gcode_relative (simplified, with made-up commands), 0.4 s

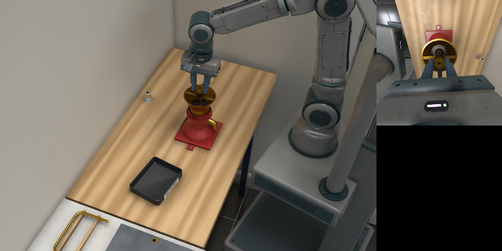R 395 187 206, 0 0 -100, 96 27 0, 28. Camera -198 1104 1194, 39 -56 -73, -82 -57 0

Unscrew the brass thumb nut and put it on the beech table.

G91 G1 X0.6 Y-0.8 Z1.1 A0.0 B0.0 C44.5 S0.3
